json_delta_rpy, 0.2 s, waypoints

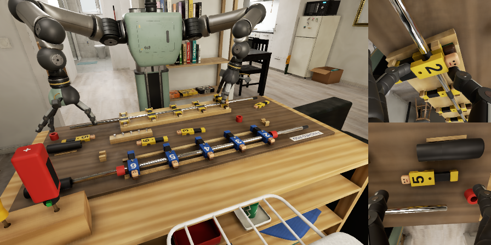R 520 -421 86, 1 0 -100, -1 -100 0, 126, tips 0 -72 145, 23 102 129, 0 72 147, -23 101 131. L 460 240 74, -12 -22 -97, 88 -47 0, 53, tips 0 36 145, 23 -87 141, 0 -35 147, -23 -81 144. Base. Camera 1250 -247 424, -83 29 -47, 34 94 -2

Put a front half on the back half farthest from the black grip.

{"right": {"position": {"x": 0.2, "y": -0.2, "z": -0.1}, "thumb": {"thumb_x": 0.0, "thumb_y": -0.3, "thumb_z": 0.1}, "index": {"index_x": 0.0, "index_y": 0.3, "index_z": 0.5}, "middle": {"middle_x": 0.0, "middle_y": 0.0, "middle_z": 0.1}, "ring": {"ring_x": 0.0, "ring_y": 2.2, "ring_z": -2.2}}, "left": {"position": {"x": -2.6, "y": -1.2, "z": -2.0}, "rotation": {"roll": -0.2, "pitch": 0.4, "yaw": -0.1}, "grip": 0.30, "thumb": {"thumb_x": 0.0, "thumb_y": -10.2, "thumb_z": -1.4}, "index": {"index_x": 0.0, "index_y": -0.5, "index_z": -0.3}, "middle": {"middle_x": 0.0, "middle_y": 15.5, "middle_z": -2.6}, "ring": {"ring_x": 0.0, "ring_y": 0.7, "ring_z": 0.4}}, "base": {"forward": -0.5, "left": 0.1, "turn_left": 0.0}}
